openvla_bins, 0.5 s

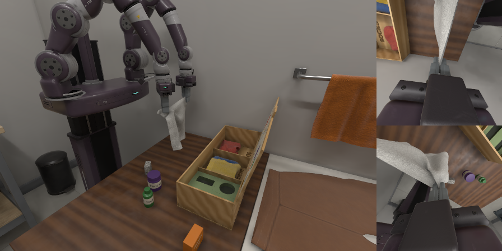R -102 -71 794, 3 91 40, 32 38 -87, 6. L -11 -138 939, 1 91 41, -86 -20 47, 7. Base. Camera 532, -1 -91 -41

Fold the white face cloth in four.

128 126 128 128 128 128 11 127 137 130 128 128 128 10 128 128 128
